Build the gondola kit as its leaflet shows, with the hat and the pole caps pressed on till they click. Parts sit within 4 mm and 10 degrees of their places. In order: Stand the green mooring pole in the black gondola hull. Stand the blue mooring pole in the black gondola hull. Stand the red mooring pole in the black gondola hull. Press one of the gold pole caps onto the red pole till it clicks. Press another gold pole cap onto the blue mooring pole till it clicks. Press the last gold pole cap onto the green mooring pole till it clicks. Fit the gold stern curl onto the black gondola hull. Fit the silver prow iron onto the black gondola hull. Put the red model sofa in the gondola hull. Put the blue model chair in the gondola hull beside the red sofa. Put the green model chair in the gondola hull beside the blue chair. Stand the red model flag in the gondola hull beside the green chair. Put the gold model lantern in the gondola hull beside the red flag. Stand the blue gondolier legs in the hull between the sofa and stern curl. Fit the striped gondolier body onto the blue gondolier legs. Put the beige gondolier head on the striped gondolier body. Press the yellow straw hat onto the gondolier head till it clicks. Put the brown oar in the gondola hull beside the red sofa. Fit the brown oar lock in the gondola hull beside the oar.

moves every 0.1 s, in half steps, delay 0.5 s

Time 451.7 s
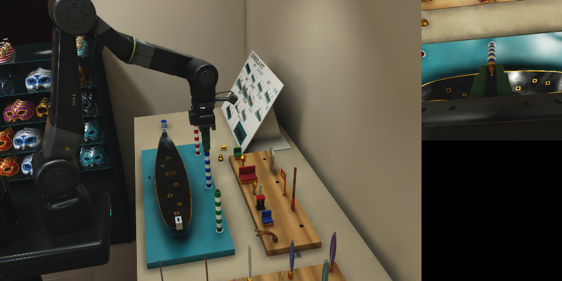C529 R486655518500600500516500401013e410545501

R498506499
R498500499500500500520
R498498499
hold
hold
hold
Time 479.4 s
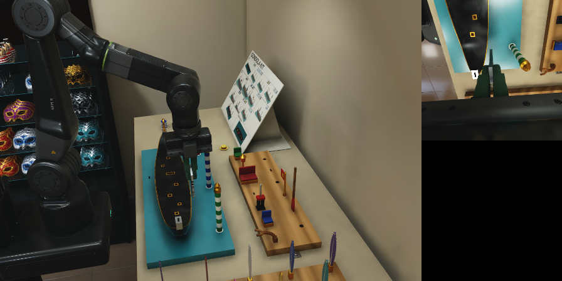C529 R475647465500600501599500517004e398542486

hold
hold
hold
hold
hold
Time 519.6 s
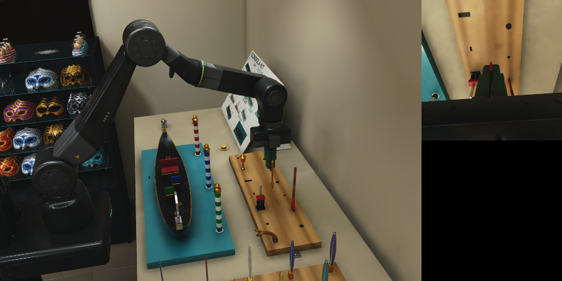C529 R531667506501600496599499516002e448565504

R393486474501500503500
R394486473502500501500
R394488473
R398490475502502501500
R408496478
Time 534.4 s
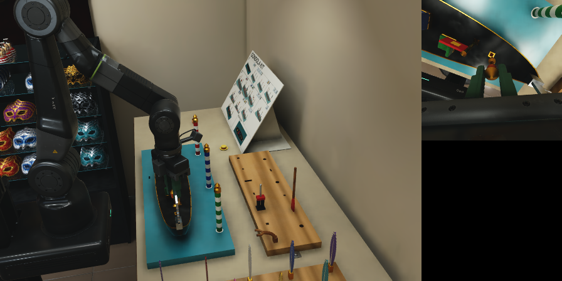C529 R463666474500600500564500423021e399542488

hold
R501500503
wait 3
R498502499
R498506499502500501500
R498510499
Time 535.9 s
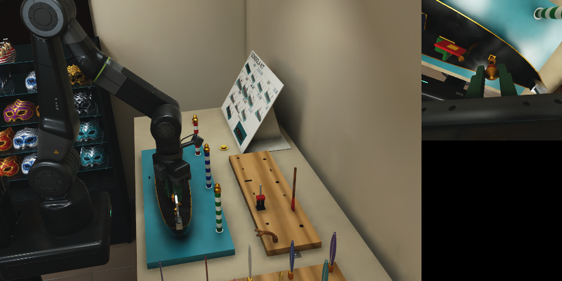C529 R463669474500600501564501423021e402542488

R500506500
hold
hold
R498500499500500500518
hold
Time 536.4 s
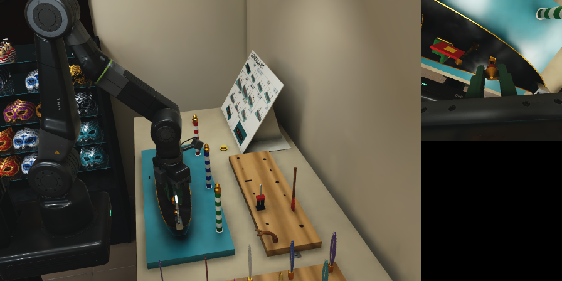C529 R463672475500600501564501423021e405543488

hold
hold
R499498502
R499480502
R500458500
R504440500500504500500
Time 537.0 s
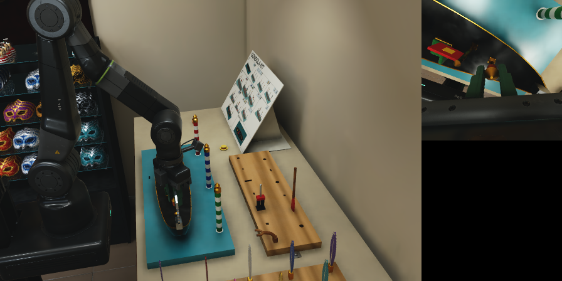C529 R463673474500600501564501423029e405543488

R512434502500510500500
R543438509500516500500
R575448517500520500497
R597470523500522500500
R604488526500522500500
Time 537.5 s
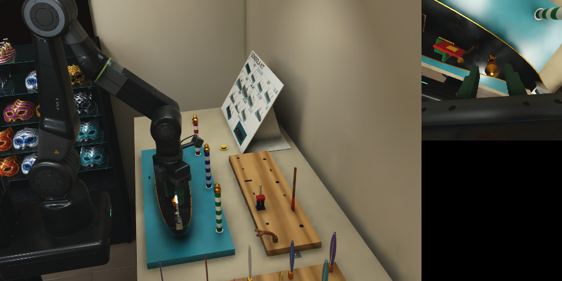C529 R463669475500600501564501423039e401542488

R606496527500522500500
R606498527500520500500
R605498525500522500500
R603500524499522497500
R602508525499522497500
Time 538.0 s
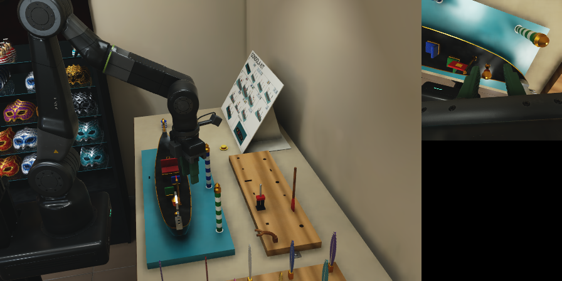C529 R478654478500600501551501414036e403543489

R596520524501520498500
R574542519500518500500
R546556511500516500500
R520552506499512497500
R504538502
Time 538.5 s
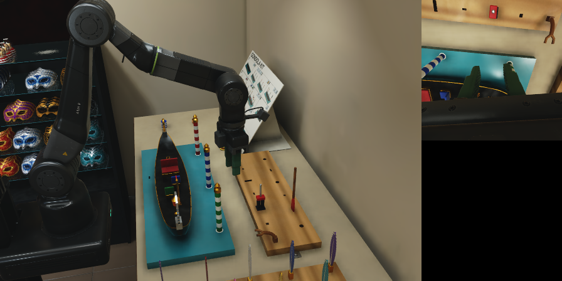C529 R507654484500600500533500405036e426550492

R496520500
R498506499
hold
hold
hold
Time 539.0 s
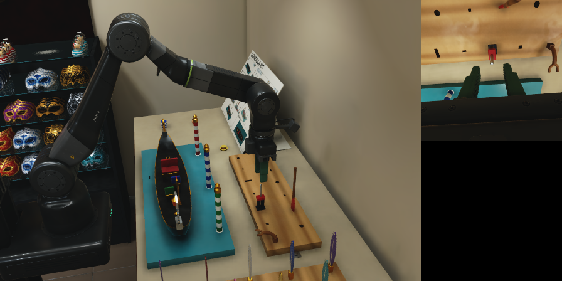C529 R524665489500600500517500401036e444561495

hold
R496498500
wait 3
R498520499
R498542499
R498556499
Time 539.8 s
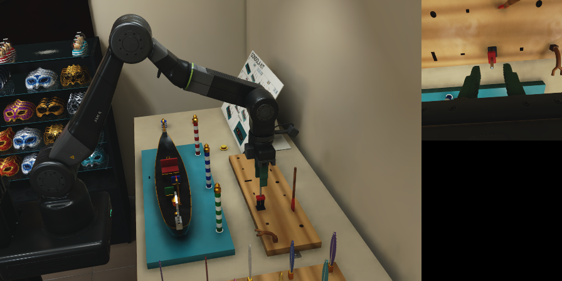C529 R524668489500600500517500401036e444562495

R498558499
R498552499
R497540501
R497520501
hold
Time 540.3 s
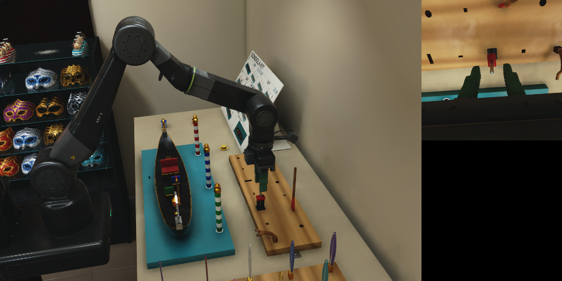C529 R524674488500600500517500401036e446563495

R498498499
R498498499500500500464
hold
hold
hold
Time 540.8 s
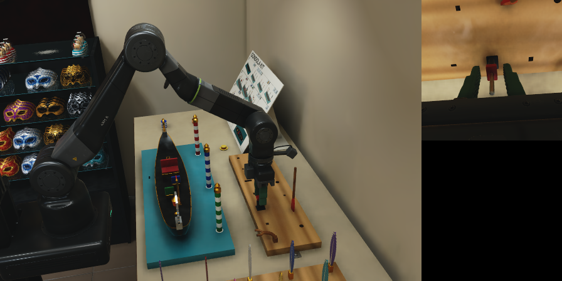C529 R524684488500600500517500401036e452568496

hold
hold
R497494501
R497480501
R496462503
R492452511
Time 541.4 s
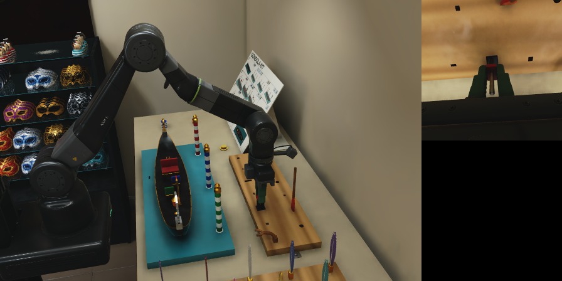C529 R524684488500600500517500401015e452568496

R485452528
R472460556
R461472581
R454482593
R452486594
R449488591502500501500
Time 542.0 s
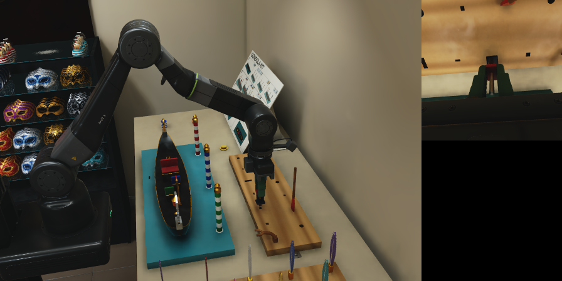C529 R523678489500600500517500401015e448565496

R445490589
R438490585
R431488578
R422488569
R415490561
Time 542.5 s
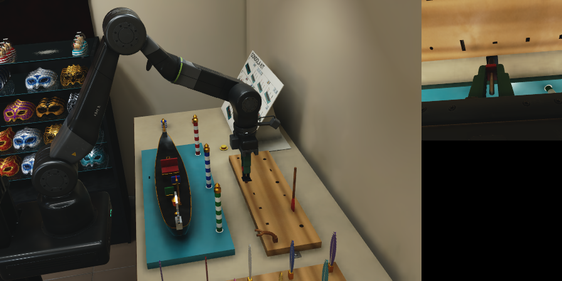C529 R514671510500600499517499401015e438559505

R411488552
R405488542
R401490533
R399490527
R398490525
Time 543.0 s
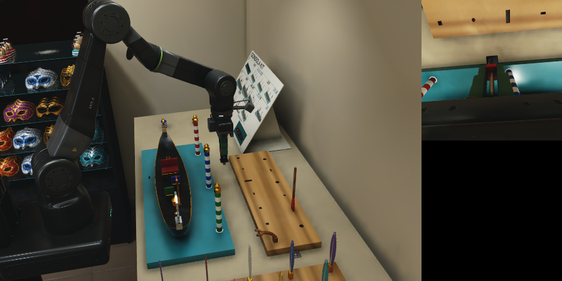C529 R497668533500600500517500401015e425553512

R399492523
R412498521
R428506516
R459518508
R486526501
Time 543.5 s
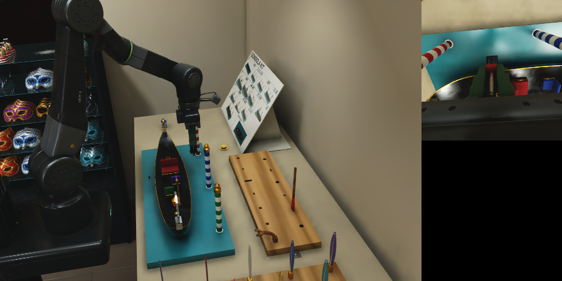C529 R471665544500600500517500401015e408547512

R498518499
hold
R501500498
hold
hold
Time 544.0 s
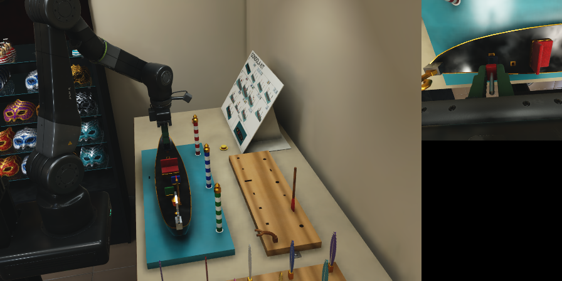C529 R450666550500600500517500401015e397544509

hold
hold
R501500498
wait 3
R499502497
R501506498
R501508498
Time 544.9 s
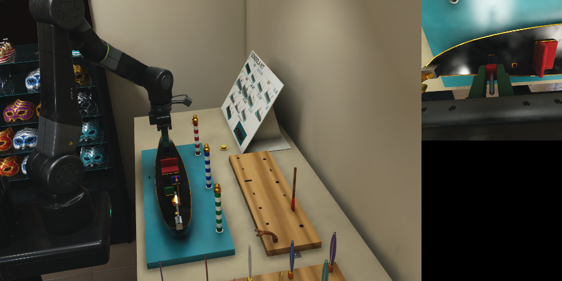C529 R450669550500600500517500401015e399544510

R501508498
R499508497
R499510497
R498510499
R498508499
R498508499
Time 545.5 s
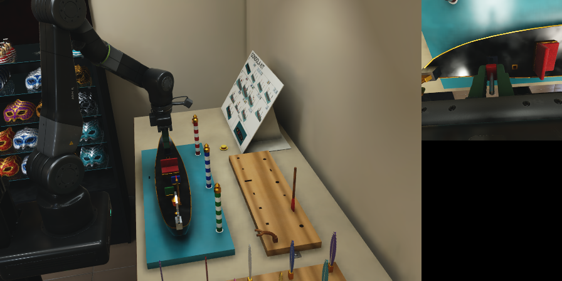C529 R451671550500600500517500401015e399545511

R499508497
R501506498
hold
R500500500
hold
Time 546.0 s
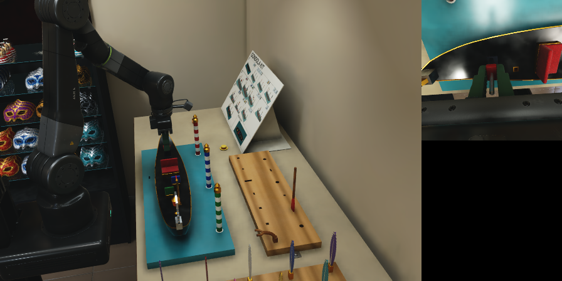C529 R451673550500600500517500401015e401545513

hold
R499500497500500500517
hold
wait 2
R500488500
R500466500
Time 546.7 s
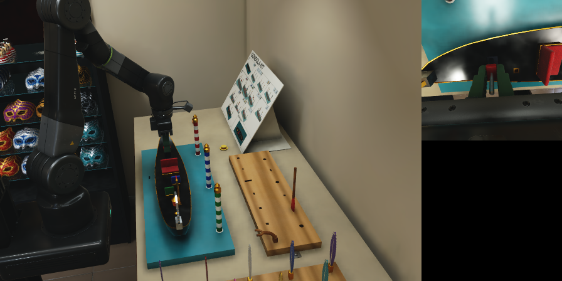C529 R451674549500600500517500401015e402546514

R498450499
R497442496
R499440497
R500438500
R502440522
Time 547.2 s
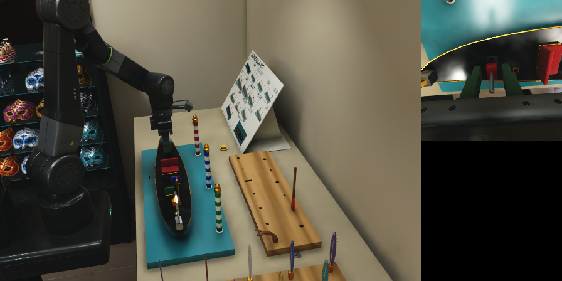C529 R451673550500600500517500401032e401546513

R505444555
R507464583
R510494599
R509514605
R506522608
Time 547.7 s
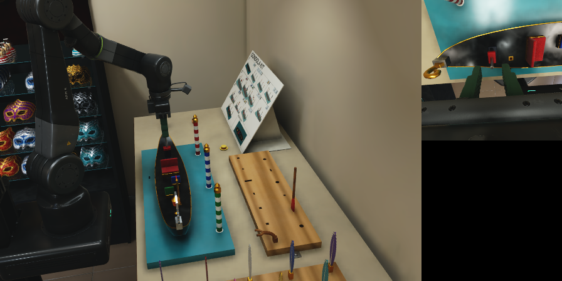C529 R451657550500600500517500401032e394542504

R499522606
R495524606
R487524604503500499512
R481522603
R473520601
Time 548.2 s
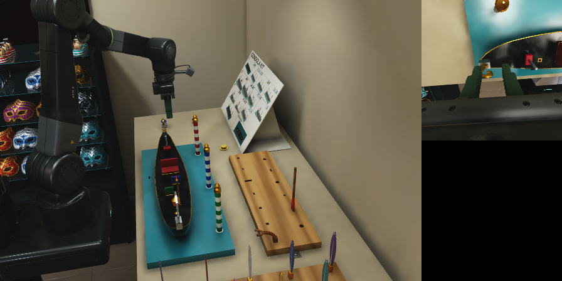C529 R453652575500600499517499401032e398545515

R465522599
R460524599
R460528596
R461542586
R465562574
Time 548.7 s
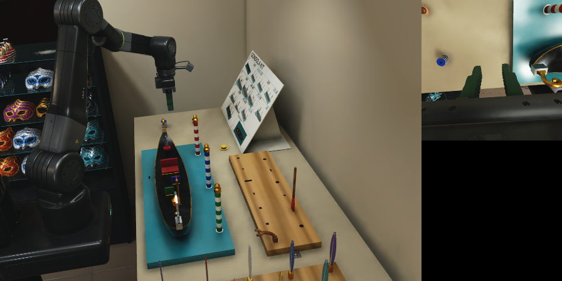C529 R450659604500600499517499401032e403555536

R475576555
R486580531
R494568511
R497550501
R499528497
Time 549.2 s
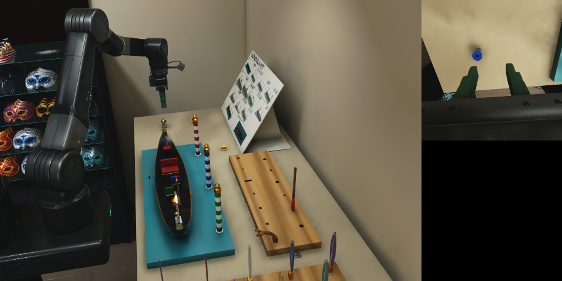C529 R440669630500600499517499401044e401567555

hold
R499500497
hold
hold
R503516499
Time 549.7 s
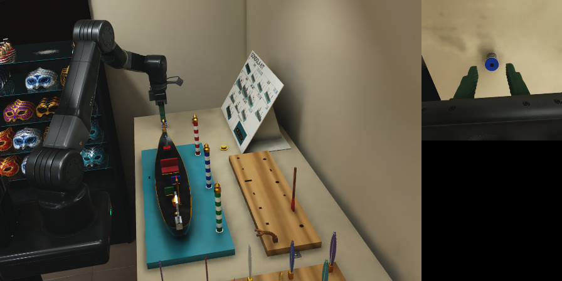C529 R438687636500600500517500401044e402578566

R504532497
R503536499
R501526498
R499514497
hold
hold
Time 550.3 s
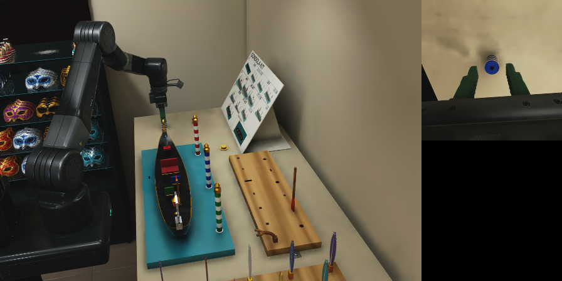C529 R438690636500600500517500401044e402579567

R499498497500500500460
R499498497500500500460
R498498499500500500460
R498498499500500500460
R499500497500500500477
hold
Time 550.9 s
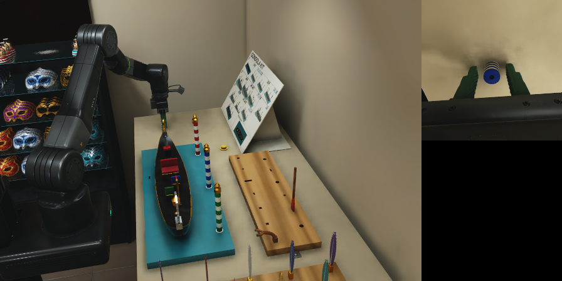C529 R438695636500600500517500401044e403582569

R501494498
R502478496
R507458488
R523446465
R540444442
R551448427
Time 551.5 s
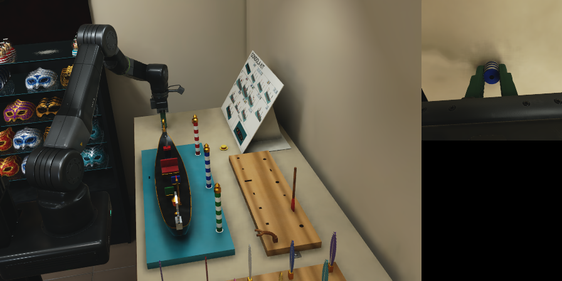C529 R438695636500600500517500401021e403582569

R554456420
R556460417
R555460414
R548458410
R539458407
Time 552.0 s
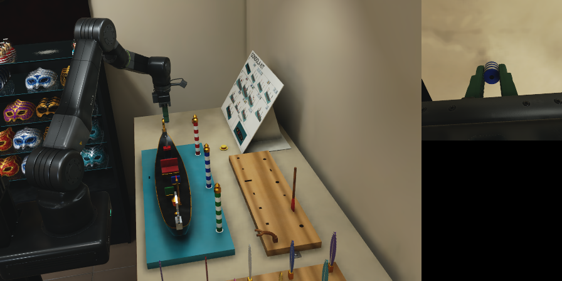C529 R443685630500600500517500401021e404574562

R527458403
R515456401
R502456399
R492458400
R481460401
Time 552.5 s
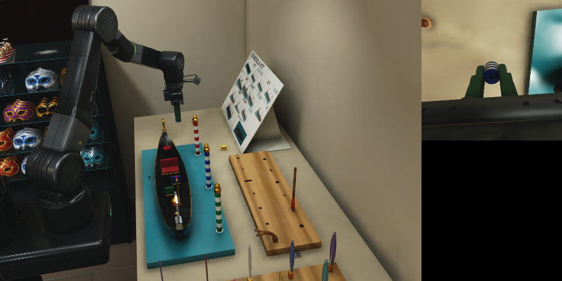C529 R458673607500600500517500401021e410563546

R473460402
R469462402
R468464403
R470472413
R475484428
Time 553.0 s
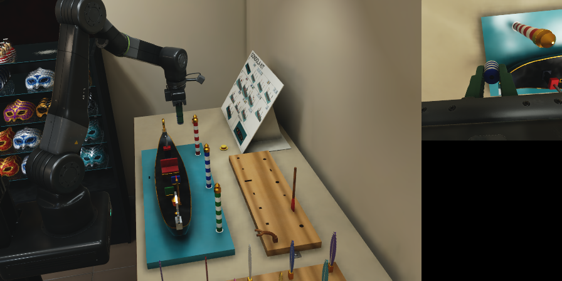C529 R461662580500600500517500401021e406551527

R485506456
R493522483
R499518497
hold
hold
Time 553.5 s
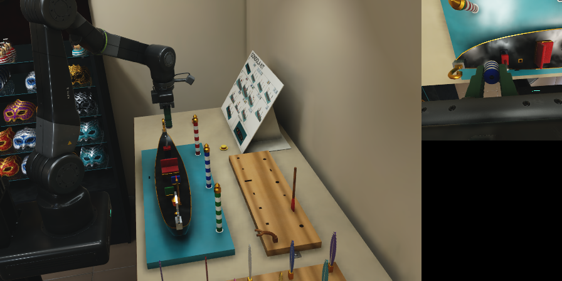C529 R453653555500600500517500401021e394543505

R500500500
R500504500
R500508500
R498510499
R498510499
R499510497
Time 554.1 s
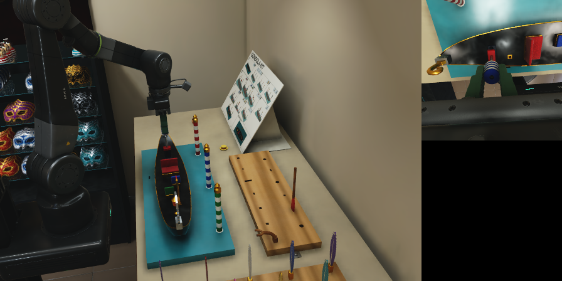C529 R451655549500600500517500401021e393542503

R501510498
R501510498
R499510497
R498510499
R498510499
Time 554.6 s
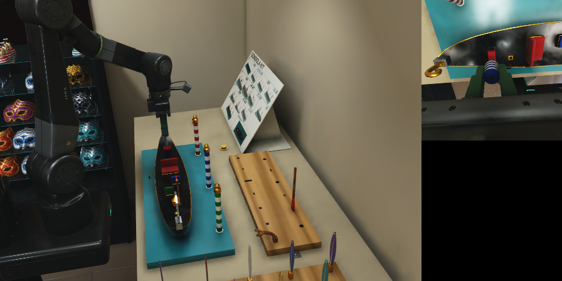C529 R451658550500600500517500401021e394542504

R501510498
R501510498
R500510500
R498510499
R499510497
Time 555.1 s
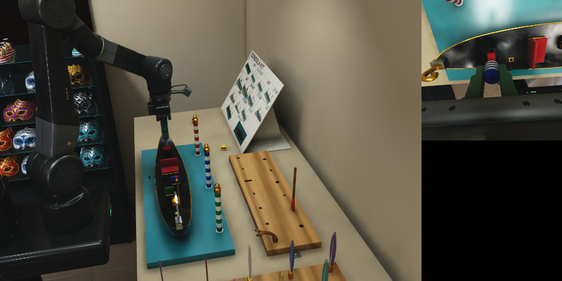C529 R451661549500600500517500401021e395543505

R499510497
R498510499
R498510499
R501510498
R501510498
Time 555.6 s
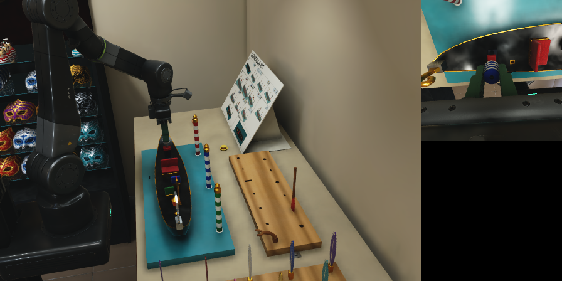C529 R451664550500600500517500401021e396543507

R499508497
R498508499
hold
hold
R501500498
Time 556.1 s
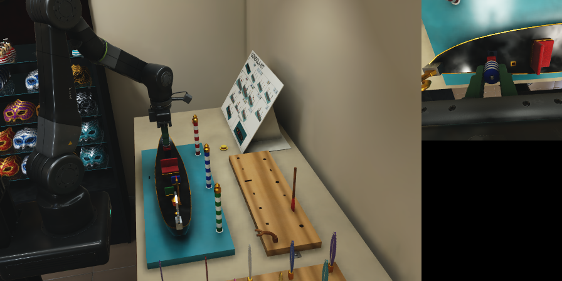C529 R451667549500600500517500401021e398544509

hold
R499500497500500500519
hold
hold
R500500500
hold
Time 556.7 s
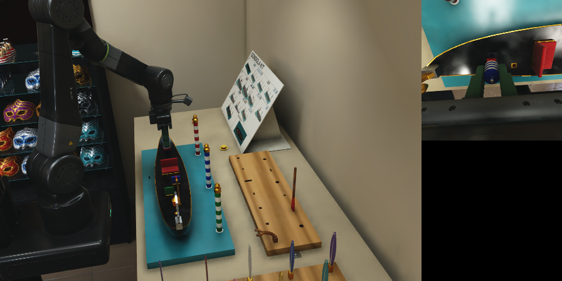C529 R451668549500600500517500401021e398544510

hold
R499496497
R499478497
R500454500
R501436503
R501428510
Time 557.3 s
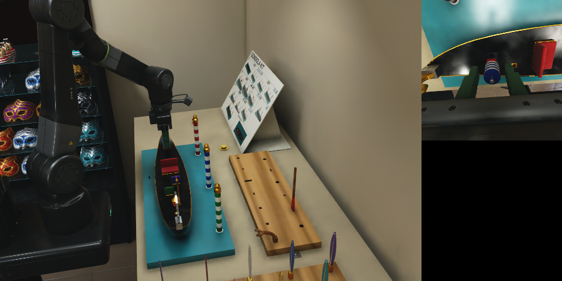C529 R451669550500600500517500401040e399544510

R506434540
R514450571
R517488591
R519522599
R519540599
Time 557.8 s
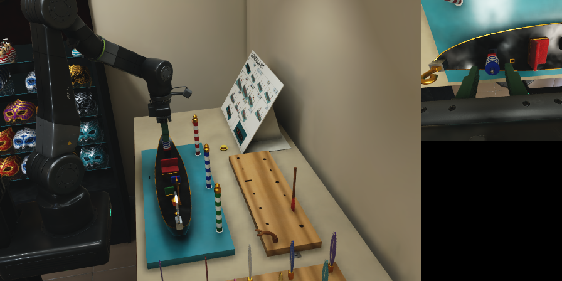C529 R451660550500600500517500401040e395543505

R519542599
R518542598
R518542598
R519542596
R519540596
